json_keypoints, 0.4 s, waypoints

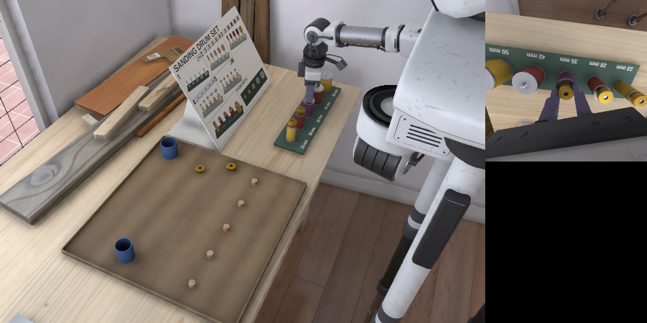R 544 -435 92, 0 0 -100, -37 93 0, 27. Base. Camera 195 713 952, 32 -63 -70, -89 -46 1
{"arm": {"points": [544.1, -435.6, 212.2, 552.7, -456.7, 92.1, 535.5, -413.5, 92.2]}, "base": [0.0, 0.0, 0.000]}

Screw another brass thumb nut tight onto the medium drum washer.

{"arm": {"points": [543.9, -435.5, 212.2, 548.5, -465.5, 92.1, 539.6, -404.6, 92.3]}}
